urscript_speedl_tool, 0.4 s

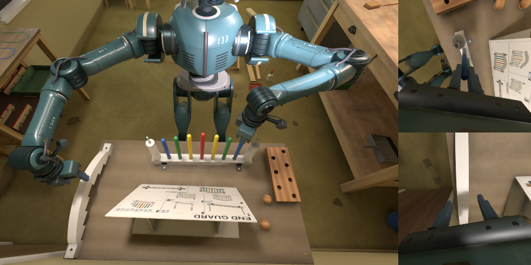R -447 654 177, 1 100 1, 99 -1 16, 56. L 168 575 307, 0 100 -2, -51 -1 -86, 15. Base. Camera 807, 0 87 50, 100 -1 0

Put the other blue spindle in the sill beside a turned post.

speedl(in_tool([-0.037, -0.018, 0.061, 0.01, 0.01, 0.45]), a=5) # right
rq_move(125) # right
speedl(in_tool([0.000, 0.000, 0.000, 0.00, 0.00, 0.00]), a=5) # left
rq_move(255) # left
set_base([0.000, 0.000, 0.000])
